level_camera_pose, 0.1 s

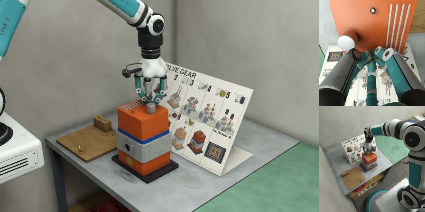R -31 526 1182, 0 100 0, 23 0 97, 10, tips 0 -8 146, 10 -4 147, 9 12 147, -9 12 147, -11 -4 146. Base. Camera 755, -1 42 91, 100 1 0
R492632545500600500523500597010t500500500i500500500m500500500r500500500l500500500 B500500500

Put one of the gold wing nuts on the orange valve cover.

R492632546500600500554500584000t500508496i487504492m491491493r509489492l510504494
